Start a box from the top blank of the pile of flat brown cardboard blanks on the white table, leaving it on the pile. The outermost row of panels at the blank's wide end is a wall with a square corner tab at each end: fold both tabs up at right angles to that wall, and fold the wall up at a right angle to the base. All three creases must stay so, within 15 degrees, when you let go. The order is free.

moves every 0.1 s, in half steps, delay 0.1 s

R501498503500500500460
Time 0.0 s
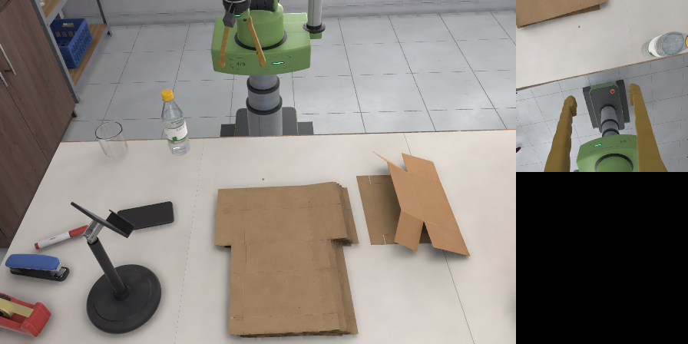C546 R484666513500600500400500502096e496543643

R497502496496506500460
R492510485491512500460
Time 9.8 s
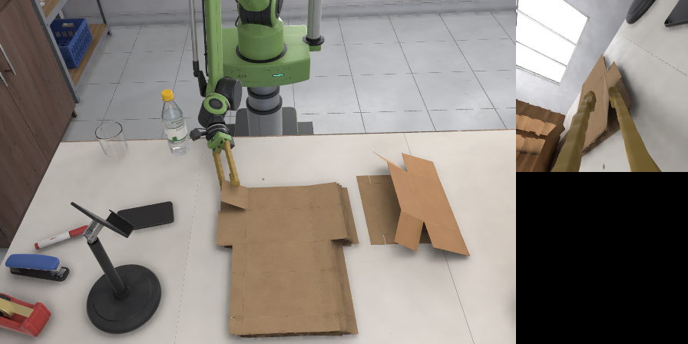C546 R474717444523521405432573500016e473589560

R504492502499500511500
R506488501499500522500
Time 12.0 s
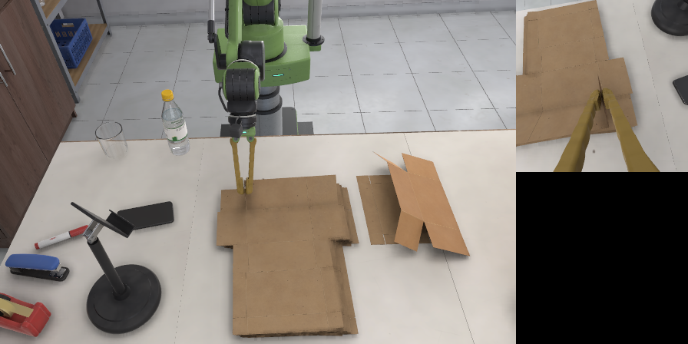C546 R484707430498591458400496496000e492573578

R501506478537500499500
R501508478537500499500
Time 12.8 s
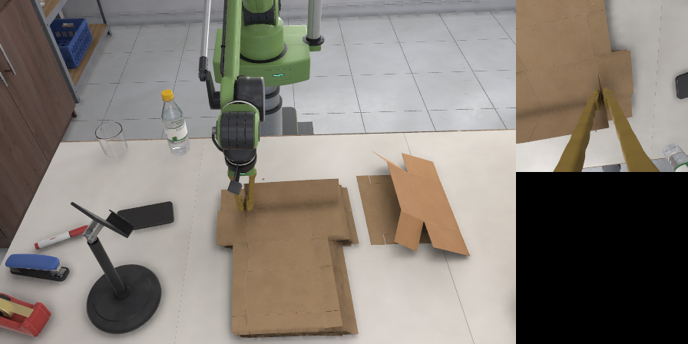C546 R484711421499598518400499495000e491598547

R500516487530500500500
R501514489523500499500
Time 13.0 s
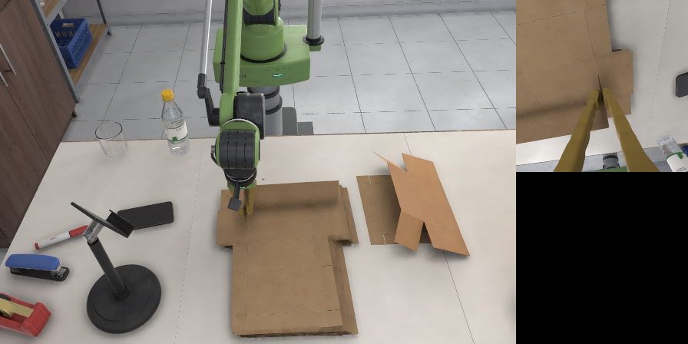C546 R484712420498596527400499495000e491607540

hold
hold
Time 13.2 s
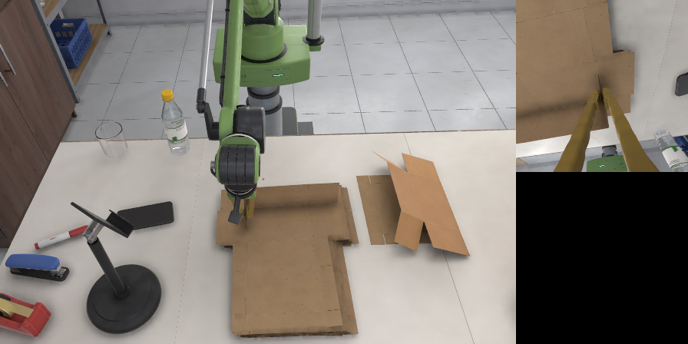C546 R484713419498595532400500495000e491612536

R501500503498500499500
hold
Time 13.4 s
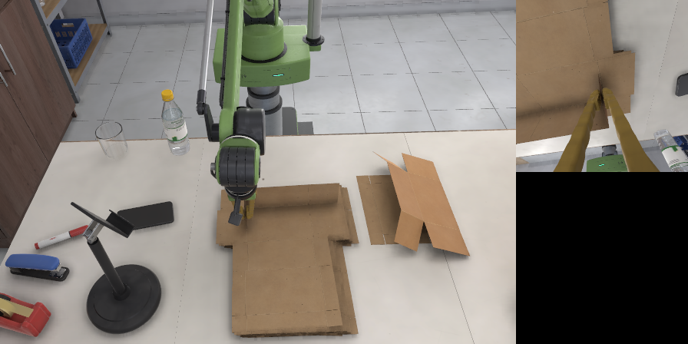C546 R485713419499595532400500495000e491611537

R500500500500500500530
hold
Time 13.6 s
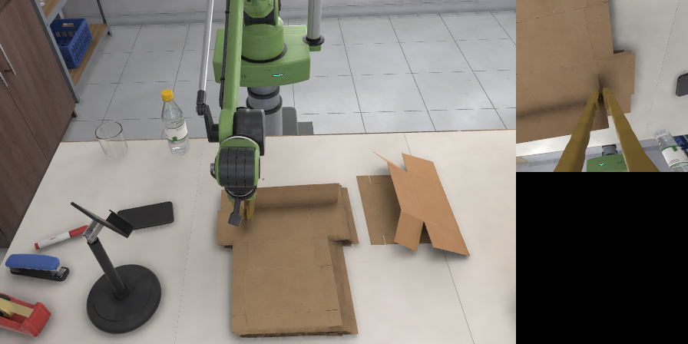C546 R484713419499595532400500495000e491612536

hold
hold
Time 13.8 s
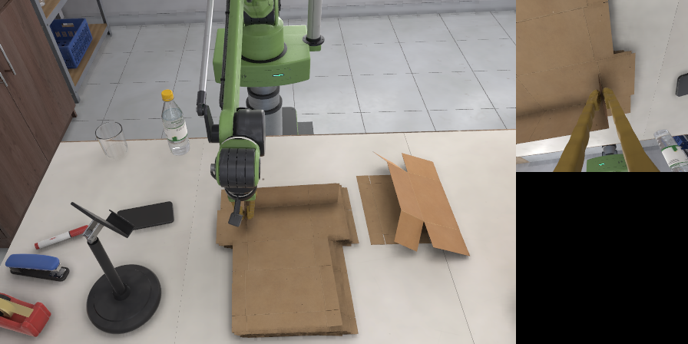C546 R484713419499595532400500495012e491612536

R501498503
hold
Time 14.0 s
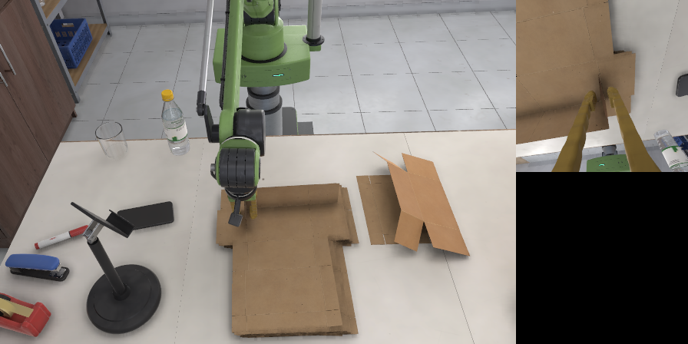C546 R485713419499595532400500495030e491611536

hold
hold
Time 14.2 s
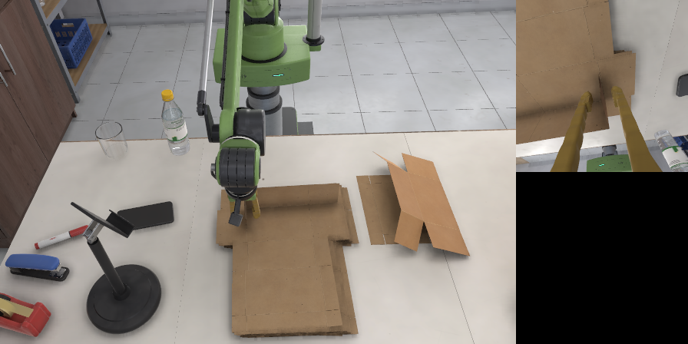C546 R485713419499595532400500495036e491611536

R500494500
R501478494
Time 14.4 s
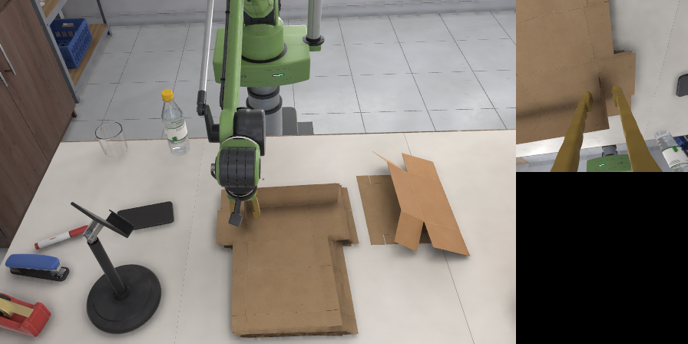C546 R485713419499595532400500495036e491611536

R504458488500498500500
R511440488498488499500
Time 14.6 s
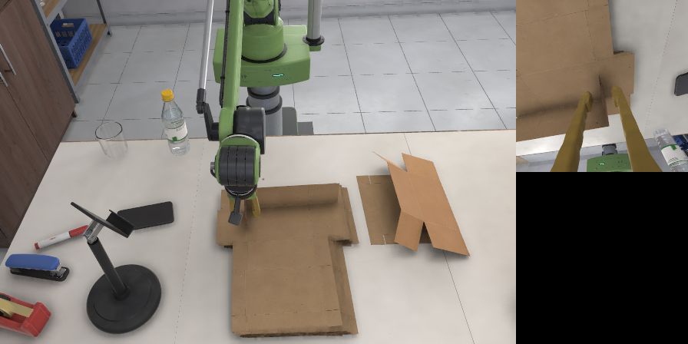C546 R485707417498595532400500493036e491612536

R520434493497478496500
R530444500494462494500
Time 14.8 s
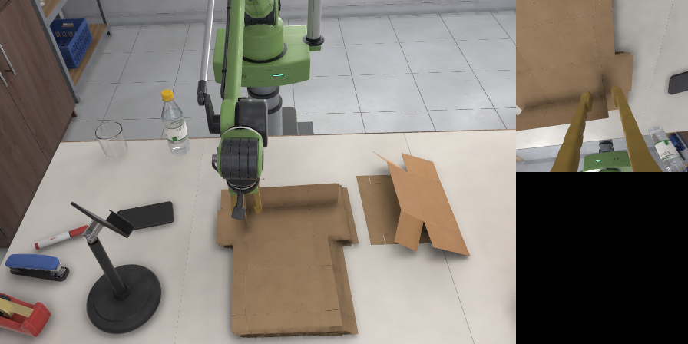C546 R488700416497595530402502483036e493610537

R535462507491448491500
R546470516490444490500
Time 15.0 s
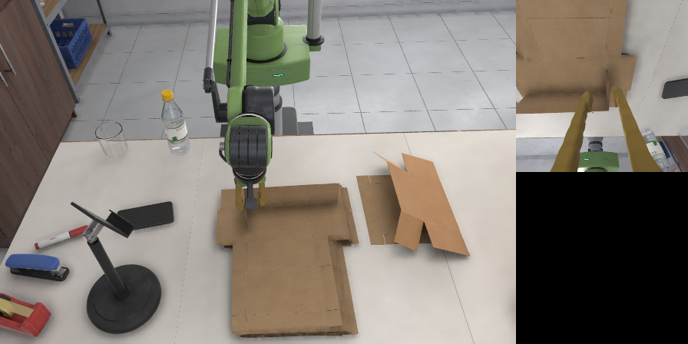C546 R491698417495596527406504467036e495605541

R553476520490444490500
R563482527490442490500
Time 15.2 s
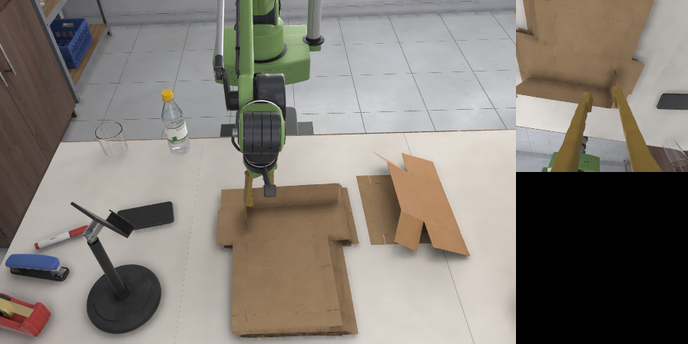C546 R499695420493598521418506443036e498599546

R570488531490442490500
R578496536491444491500
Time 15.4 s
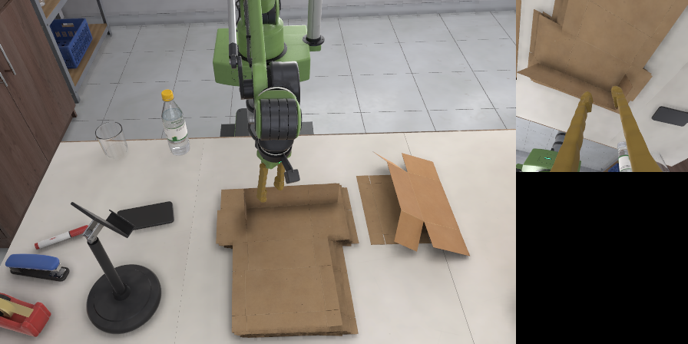C546 R504694423493598516429507429036e501593551

R584502539491444491500
R588506539490444490500
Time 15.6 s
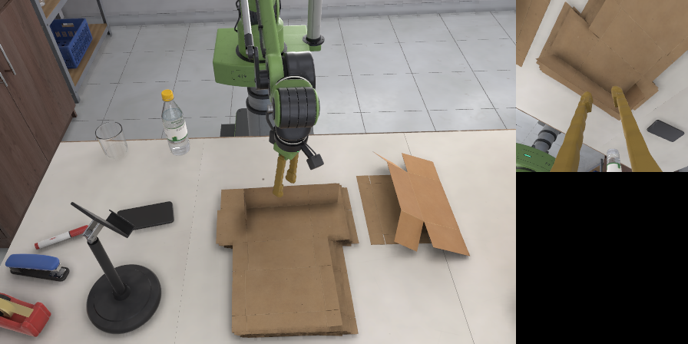C546 R514695427493599512447506416036e504589557

R589508537490444490500
R589514532491444491500
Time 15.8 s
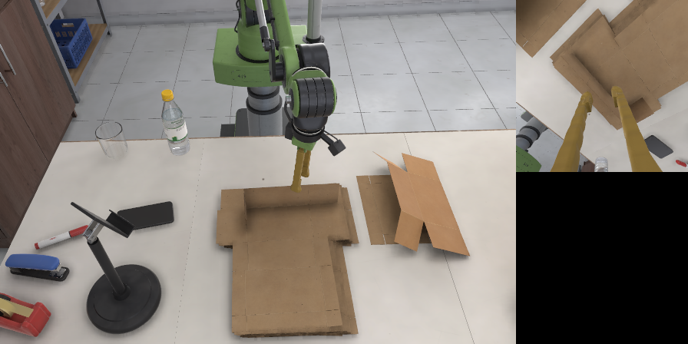C546 R524696431494600506466504406036e507585562

R583516527492444489500
R566514517493454492500
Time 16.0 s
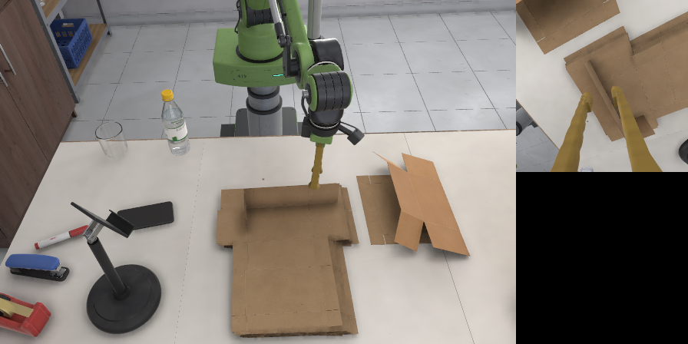C546 R535699434498600501492501400036e510583565

R544508508495470493500
R523504503498484495500
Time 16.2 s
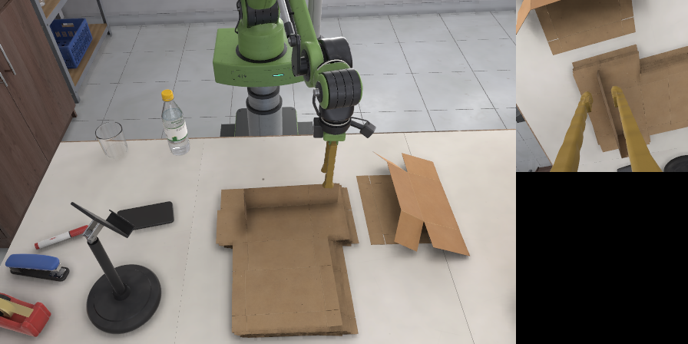C546 R538700434499600500500500400036e511582566

hold
hold
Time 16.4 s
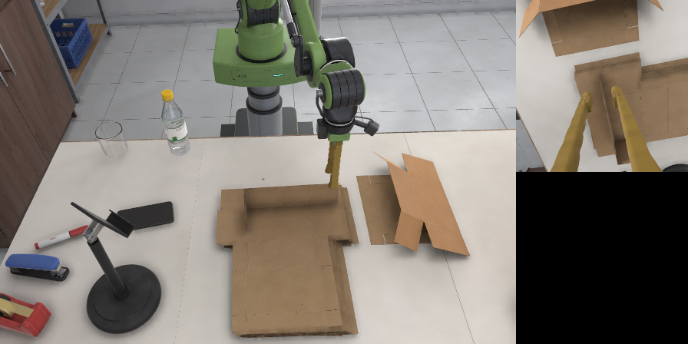C546 R539700434500600500503500400036e512582566

R501496503
hold
hold
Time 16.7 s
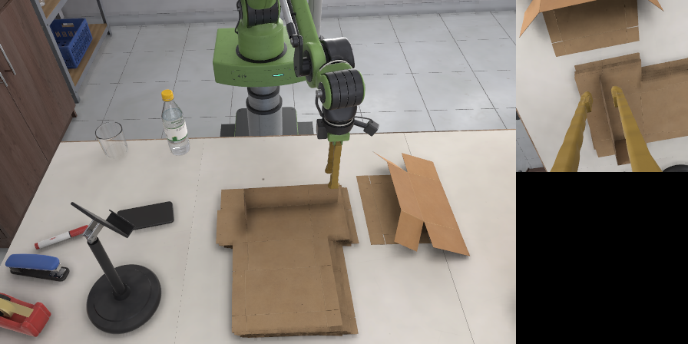C546 R539700435500600500503500400036e512582566

R499516502
R500536504
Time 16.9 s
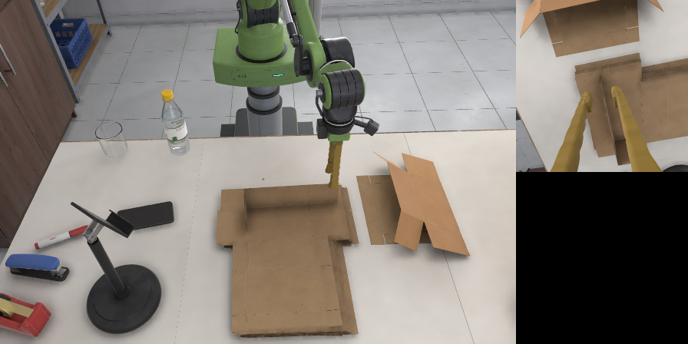C546 R539701435500600500503500400036e512583565

R500552504
R500562504
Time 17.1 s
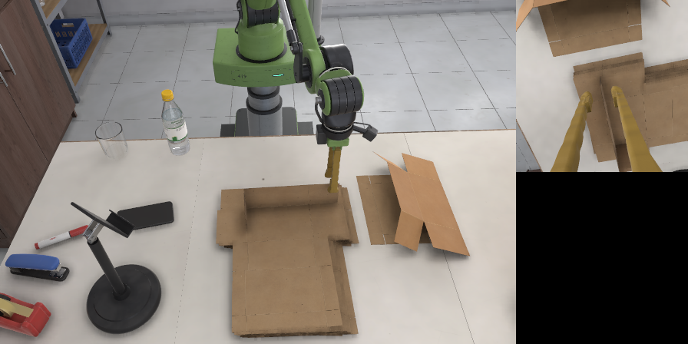C546 R539707435500600500503500400036e512584564

R499568502
R499566502
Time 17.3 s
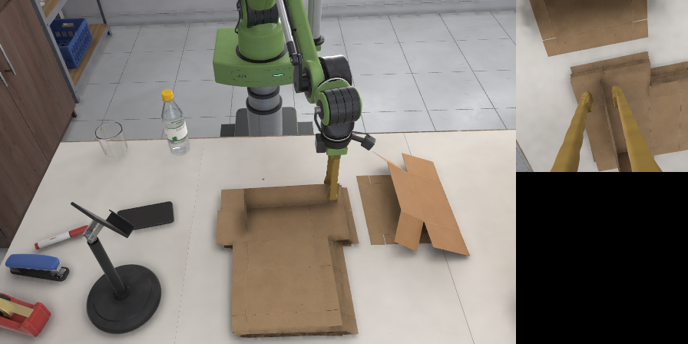C546 R539717435500600500503500400036e513587561

R501550503
R502532501
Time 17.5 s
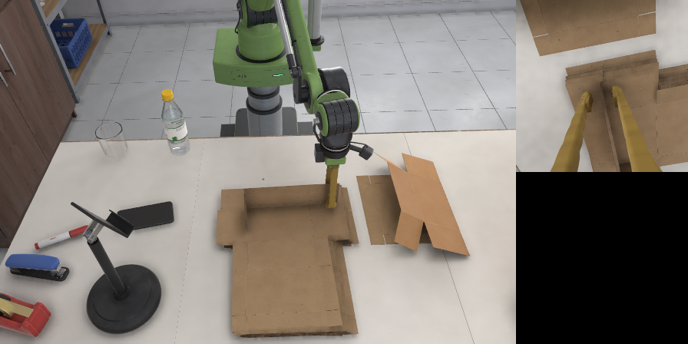C546 R539722435500600500503500400036e513589558

R501518503
R499512502
